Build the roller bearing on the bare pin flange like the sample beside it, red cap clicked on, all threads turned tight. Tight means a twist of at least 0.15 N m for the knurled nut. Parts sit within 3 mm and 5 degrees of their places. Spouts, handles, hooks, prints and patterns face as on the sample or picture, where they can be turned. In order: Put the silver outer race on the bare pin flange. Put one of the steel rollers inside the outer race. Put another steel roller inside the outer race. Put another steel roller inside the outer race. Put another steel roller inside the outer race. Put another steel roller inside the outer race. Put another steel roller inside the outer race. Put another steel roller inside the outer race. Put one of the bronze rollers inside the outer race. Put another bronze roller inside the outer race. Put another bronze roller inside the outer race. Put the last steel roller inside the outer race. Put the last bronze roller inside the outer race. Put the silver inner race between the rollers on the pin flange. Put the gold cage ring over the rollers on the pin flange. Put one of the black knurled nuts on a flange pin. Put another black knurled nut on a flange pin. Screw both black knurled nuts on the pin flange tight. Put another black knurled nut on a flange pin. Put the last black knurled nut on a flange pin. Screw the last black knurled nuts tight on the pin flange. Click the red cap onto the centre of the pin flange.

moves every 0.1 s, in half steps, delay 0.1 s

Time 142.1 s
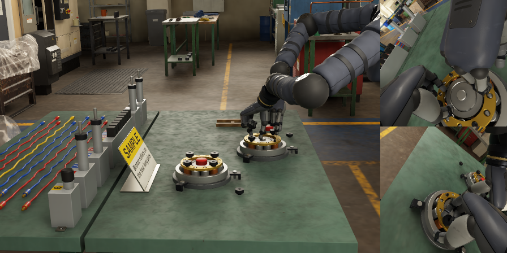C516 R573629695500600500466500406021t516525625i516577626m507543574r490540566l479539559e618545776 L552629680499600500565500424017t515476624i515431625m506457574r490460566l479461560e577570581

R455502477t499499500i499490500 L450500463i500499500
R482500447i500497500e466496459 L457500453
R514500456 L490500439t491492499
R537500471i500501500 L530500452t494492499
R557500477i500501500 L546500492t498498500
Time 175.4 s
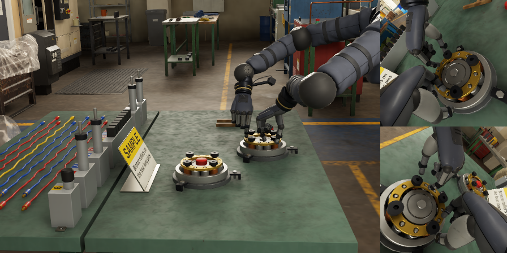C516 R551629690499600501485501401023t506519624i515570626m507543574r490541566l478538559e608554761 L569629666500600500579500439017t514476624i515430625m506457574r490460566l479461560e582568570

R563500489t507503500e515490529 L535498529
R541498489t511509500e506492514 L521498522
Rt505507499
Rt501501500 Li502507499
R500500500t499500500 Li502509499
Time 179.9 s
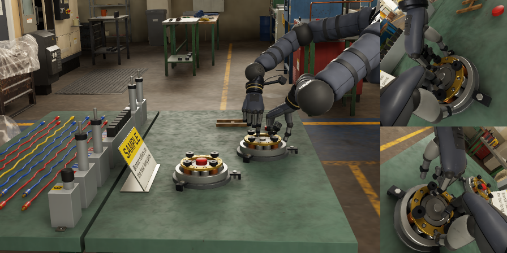C516 R558629696499600500485500401017t517524624i515570625m507543574r490541566l478538559e613552769 L576629675500600500579500439018t515476624i515429625m506457574r490460566l479461560e580575580

R450502515t499500500 L453500532i500502500
R437502509 L451502497
R432500506t498499500 L458500465
R456500473 L457502453
R492500446i499498500e479496465 L467502447t491500500i500499500
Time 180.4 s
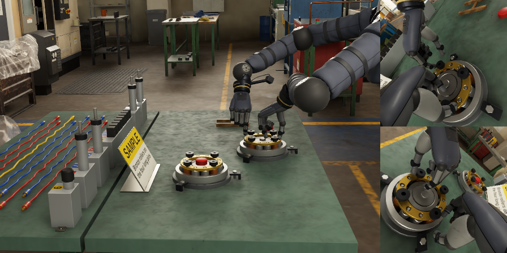C516 R546629694500600500485500401018t515524624i515570625m507543574r490541566l478538559e608556760 L566629673501600500579499438024t531483625i515430625m506457574r490460566l479461560e579572578

R522500458e496486499 L501502438i501500500
R544500477e511484528 L530500454t485491499i501500500
R557500489e517486536 L544500500t496497500i500501500
R559502498t508504500e515488529 L532498534t499499500i499500500
R537500517t516508501 L511500541t502500500
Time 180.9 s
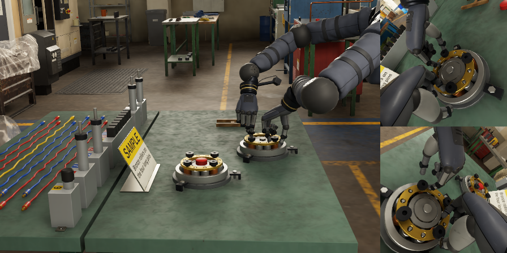C516 R555630690500600501485501401025t507516624i515570626m507543574r490541566l478538559e610552764 L570629669500600500579500439018t513476624i515428626m506457574r490460566l479461560e582572573

R501496525t512510500 L495500526
R474500518t504504500 L490498507i500502500
R467502505t499500500 Li500501500
hold
R497500503
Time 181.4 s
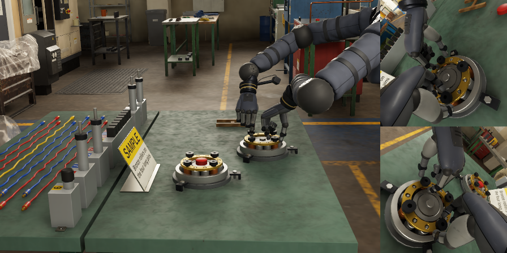C516 R552629693500600500485500401017t516525625i515570626m507543574r490541566l478538559e610554764 L569629672500600500579500439018t515476624i515430626m506457574r490460566l479461560e580573576

Rt499499500
hold
R498500499500506500500t499505500i500494500 L500500500500494500500t500496500i500506500
R498500499500520500500 L500502500500482500500e497508512
R500500500500532500500t500505500i501494500 L502500501500472500500t500496500i501507500
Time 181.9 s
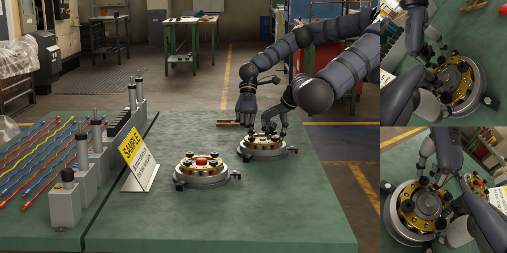C516 R552629693500600500478500402012t515527625i515566626m507543574r490541566l478538559e611553765 L570629672500600500583500444013t515473624i515434626m506457574r490460566l479461560e580574578

R501500502500536500500i501496500e501466513 L502498501500468500500t500496500i501507500
R501500502500532500500t501511497i502487496r500500499 L502498501500472500500t500501500i500503499
R502500501t503524491i504474490m500500497r500500497l501501498 Lt501490497i501513495m500500499r500500499l500500499
R502500501500504500500t505535484i507463481 Lt503476491i504526489m500500497r500500497l500500497
Ri507465483m500500497r500500497l501501497 Lt504468487i506533485
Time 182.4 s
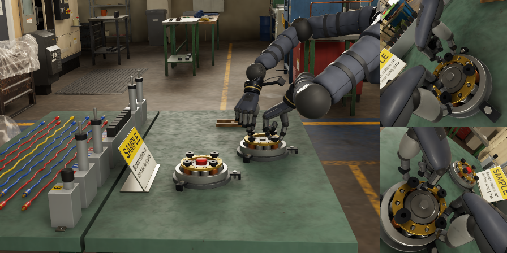C516 R551629694500600500458500409007t513531623i515564625m507543571r490541564l479539557e610547767 L570629672500600500591500460010t515472624i515437625m506457572r490460564l479461558e580578582

R502498499500506500500t505530487i506467485m500500497r500500497 L502498499499504502500t505465485i507534483m500500497r500500497
R505498497500520500500t507532486i507465483m500500497l501500498e493466496 L502498499499518502500m500500497r500500497l501499498
R505498497502530501500m500500497r500500497l500500498e482436482 L501498498500532500500m500500497l501499498
R504498499502534501500m500500497l500500498 L501498498500536500500m500500497r500500497l501499498
R504498499501534498500t510532486m500500497r500501497l500500498e486446477 L501498498500534500500t502467486m500500497r500500497l500500498
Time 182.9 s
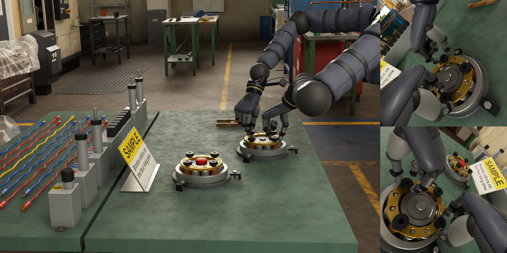C516 R551629694499600501441500419006t510532623i516563625m507543567r490541560l479540554e607536763 L570629672500600499582500443008t518471624i515438625m506457568r490460561l479460555e580574578

R507500498499532498500e498494499 L502498501500532500500
R507500498500532500500t513532485m500500497r500501497l500501498 L502498501500532500500t500467485m500500497r500499497l500500498
R506498500500532500500e519548528 L504498501500532500500
R506500500500540500500 L502498501501540498500
R504500499500554500500t517532486i506467484m500501499r500501499l500501499 L502498501501552498500t497468486m500499498r499499499l500499498
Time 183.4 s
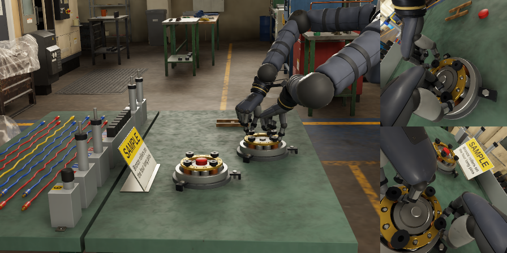C516 R551629694500600500419500442004t506533622i516562625m507543564r490542557l478541552e610542767 L570629672500600499559499419007t521470623i515438625m507457565r491459557l479460552e579567573

R504498499502548501500 L502498501502544501500e491462489
R504498499502524501500t520532486 L504498501502522501500
Lt493468486m500499499r500498499
Rt509526487i506469483
Rt507524489i506471485 Lt494469487i506531484
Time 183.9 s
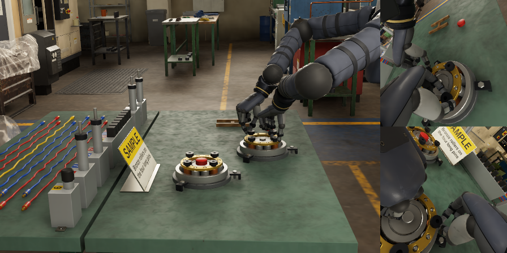C516 R550630696499600501408500462000t511542621i516557624m507544563r490542556l478541551e611548768 L569629673500600500542500409008t523470624i515439625m507455562r490457556l478459551e578562571

R514496481t503511495i502485494 L502498499t495485495i503516494r500501500
R516494486t499489504i500501500 Lt500501500i500501500m500501500
Rt500487504i500503500 Lt500502500i500499500
Rt500486505i500503500 Lt499503500i500497500
Rt502486505i500503500 Lt499503500i500496500
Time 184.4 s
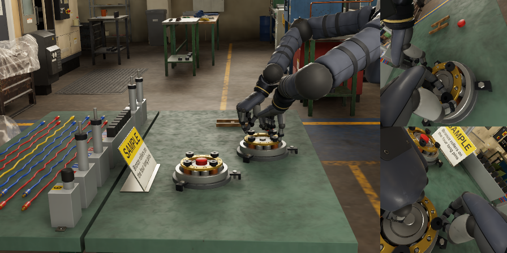C516 R551628695499600501408499461000t508549617i516561625m507544563r490542556l478541551e611547768 L570629673500600500541500409012t524473624i515436625m507456562r490458556l478459551e578562571

Rt505478506i500507500m500500502r500499502l500499501 L503496497t497504500i500495500m500500502r500501502l500501502
Rt506472507i499510500m500500504r500497503l500499503 Lt495503501i500495500m500501507r500501506l500502505
Rt507467508i499507501m500497506r500498506l501497504 Lt494502501i500497500m500502508r500501505l500501504
Rt510465508m499499508r500499504l501499505 L504498501498474499500t495500500m500501507l501502503
R516506496t514467505m499500506r500500503 L504498501498436499500t497500500m500500505r500500502l501501504
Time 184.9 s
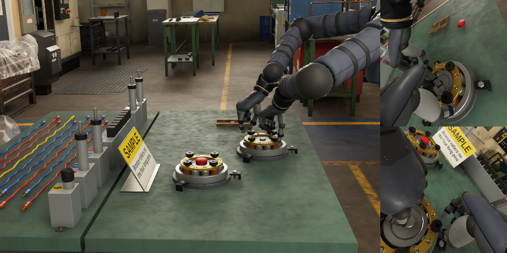C516 R552628694500600501408500461020t511521624i515570625m507542569r490540562l479539555e611547767 L570629672500600499548499412018t517477624i515431625m507458570r490459561l478460555e578564572

R502488501t508492501m499502504r500500502l501500503 L502500501499412502500t498500500r500500502
R498468501t500508500m500500502r500500502l500500502 L498500501501404502500r500500502e505568555
R502454521500502500500t496514500m500500502r500500502l500500502 L499498502501428502500m499499502r500500502
R511450551500506500500r500500502 L502498501499468502500r500500502l500500501
R519460580500510500500r500500502l500500501e542464556 Lr500500502
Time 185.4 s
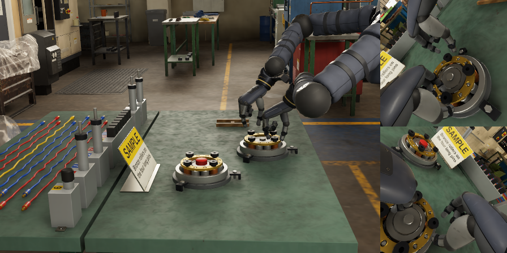C516 R553620699499600501407500463020t515522625i515570626m506543574r490540565l479539559e614542773 L570628672500600500591500459018t516477624i515430625m506457574r490460564l479461559e580577581

R523478596500510500500e558472566 Lr500500502
R522492604498510499500e565482564 L500500500
R522500606499510498500e567484558
R523510602501510498500e565496550 L500502500500498500500
R521522595500510500500e557504539
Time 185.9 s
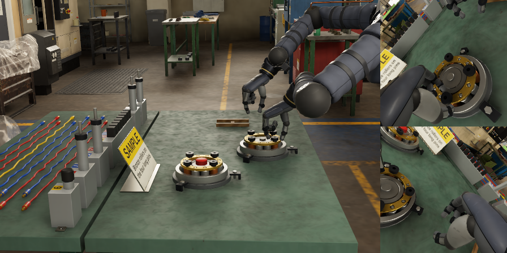C516 R559618727500600500404500472019t515523625i515570626m506543574r490540566l478539559e632537789 L570629672500600500592500460018t516477624i515430625m506456574r490460566l479461559e580577582

R514520566500506500500 L500500500500500500500
R506508529 L500498500
hold
hold
hold
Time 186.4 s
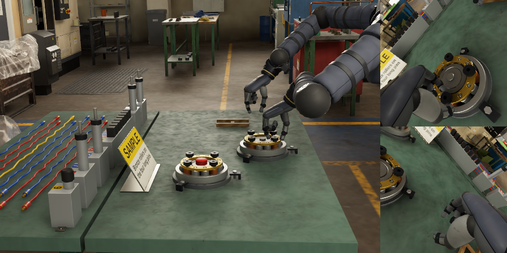C516 R561620736500600500403500475019t515523625i515570626m506543574r490540566l478539559e637537793 L570628672500600500592500460018t516477624i515430625m506456574r490460566l479461559e580577582

hold
L500502500t500495500i500504500
L500504500
L500504500t500495500i500504500
Lt500495500i500504500
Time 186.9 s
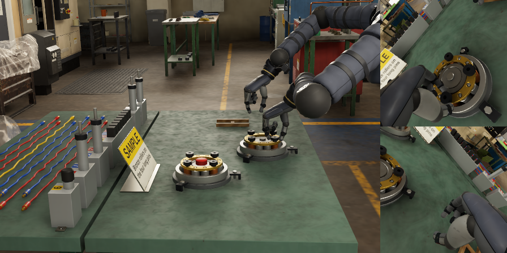C516 R561620735500600500403500475019t515523625i515570626m506543574r490540566l478539559e637537793 L570629672500600500592500460012t516472625i516434625m506456574r490460566l479461559e580577582

Lt499500500i500504500
Lt500495499i500504499
Lt501484495i502516495m500500497r500500498l500499498
L500500500500504500500t503472489i504526489r500500497l501500497
L500500500500528500500t503468486i505530486m500500497l501499497
L501500498500552500500t503467486i506531486m500500497r500500497l501499497
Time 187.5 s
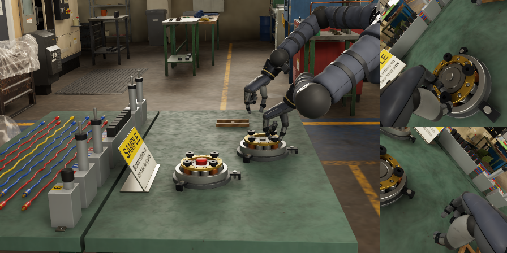C516 R561620736500600500403500475019t515523625i515570626m506543574r490540566l478539559e637537793 L570629673500600500585500447007t517469624i516437624m506456571r490460563l479461556e580576580

L499498498500562500500t503467485i506531485m500500497r500500497
L497498497500564500500t501469486m500500497l500500498e493448465
L497498497500564500500t498470486m500500497r500500497l500500498
L497498497501560498500t494473487m500500497l500500498
L495498495500538500500
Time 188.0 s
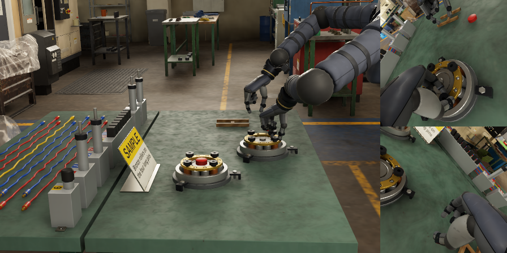C516 R561620736500600500403500475019t515523625i515570626m506543574r490540566l478539559e637537793 L571629674500600500543500410000t524451617i517445622m506456566r490460559l479460553e578564573

Lt496483492i505525487m500500497r500499497l500499498
Li505525487
R498500493 Li505526487m500499497
Lt496489494r499499499
L492498485t494497499i503517492m500500501r499500501l500500501
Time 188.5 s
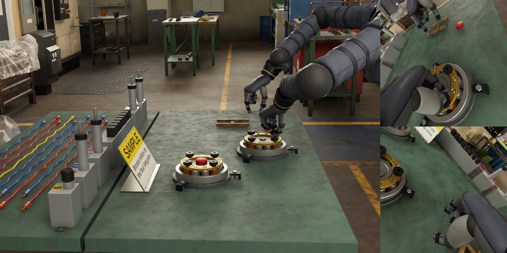C516 R561620736500600500403500475019t515523625i515570626m506543574r490540566l478539559e637537793 L571629674500600500541500409000t524448617i517446623m506455563r490459557l479459551e578563572

R499498496 Lt492514505i500499500m500502504r500501503l500501503
R499498496 L494498486t491527507i498486502m500500508r500501508l501502507
Lt489527507i495485502m500499508l501502506
Lt488531507i497486502m500500506r500500504
Lt486532505i498495500m500501504r500500502l500500502
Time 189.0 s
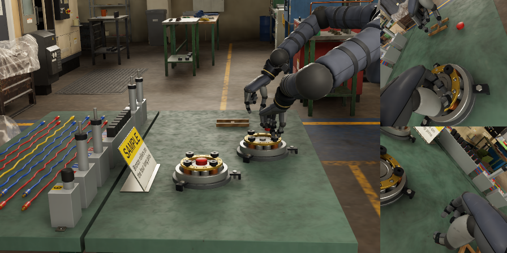C516 R561620736500600500403500475019t515523625i515570626m506543574r490540566l478539559e637537793 L571628674500600500541501409000t525457620i516431625m506456572r490460564l479461558e578563572

Lt484533504i499499500m500500502r500500502
Lt485525501m500500501
Lt499500500
L501498502500496500500t504490500
R503500503 L501498504500468500500t506487500
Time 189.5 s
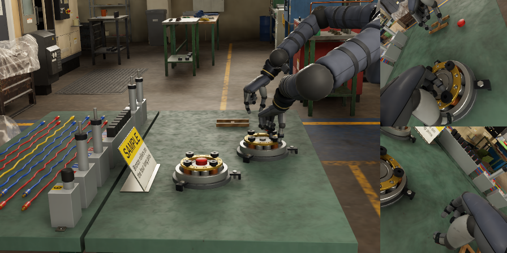C516 R561620735500600500403500475019t515523625i515570626m506543574r490540566l478539559e637537793 L570629672500600499546500411024t512482624i515430625m506456574r490460566l479461559e578563571

L501500502500438500500
L500500500500426500500e506552531
L499498498499428502500
L500498500499454502500
hold
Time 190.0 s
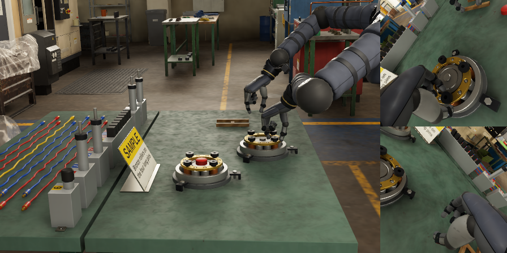C516 R561620736500600500403500475019t515523625i515570626m506543574r490540566l478539559e637537793 L570628672500600500585500447019t515477624i515430625m506456574r490460566l479461559e580574578

hold
hold
hold
hold
L500502500t500496500i500505500
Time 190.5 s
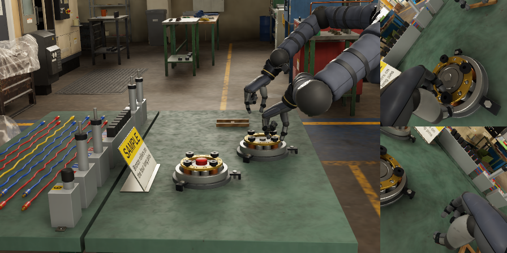C516 R561620735500600500403500475019t515523625i515570626m506543574r490540566l478539559e637537793 L570629672500600499585500447019t515477624i515430625m506456574r490460566l479461559e580575579

L500504500
Li500506500
Lt500496500i500506500
Lt500496500i500503500
Lt500499500
L500500500t501487496i502515495m500500499r500500499l500500499
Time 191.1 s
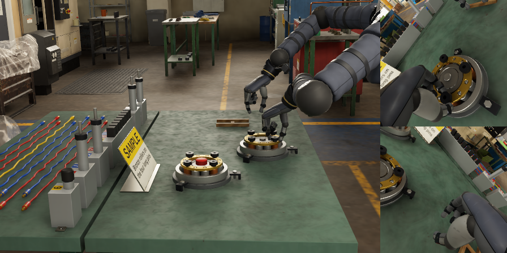C516 R561620736500600500403500475019t515523625i515570626m506543574r490540566l478539559e637537793 L570629672500600499585500447011t515472624i515436626m506456574r490460566l479461559e580575579

L500500500500504500500t503474490i505528488m500500497r500500497l501500498
L500500500500526500500t504465484i507536482l501500497
L500500500500552500500t505466485i507534483m500500497r500500497e495458467
L500498500500562500500t504469487i505531485m500500497r500500497l501500497
L500498500501564498500t501475491i505526489m500500497r500500497
L502500501501564498500t497479493i504523491m500500497r500500497l500500498
